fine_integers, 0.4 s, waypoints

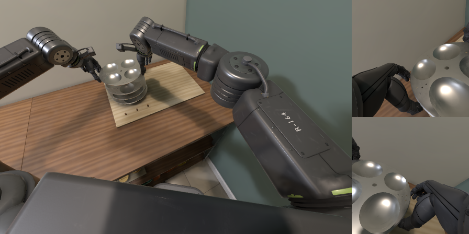R 595 228 150, -6 17 -98, 95 31 0, 57, tips 10 5 104, 17 75 105, 3 74 105, -10 76 102, -23 77 91. L 526 396 149, 8 -16 -98, -88 -47 1, 59, tips 10 -4 104, 18 -76 105, 6 -75 105, -8 -34 54, -18 -33 49. Base. Camera 124 12 501, 55 7 -83, 13 -99 0
59549,22759,15023,-17589,-24207,-1522,5727,1030,481,10441,1668,7537,10514,335,7400,10526,-1048,7629,10226,-2338,7731,9093,52596,39597,14927,26030,-15663,2221,5916,1028,-378,10391,1839,-7634,10461,572,-7474,10501,-821,-3415,5413,-1759,-3301,4937,0,0,0

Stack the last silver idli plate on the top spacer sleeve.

59463,22897,14905,-17592,-24187,-1542,5761,1226,453,10431,1795,7484,10506,335,7502,10526,-1051,7612,10227,-2333,7726,9114,52531,39490,14900,26001,-15712,2230,5784,1263,-455,10413,1978,-7407,10491,568,-7457,10504,-824,-3410,5361,-1732,-3304,4957,-3,11,-1
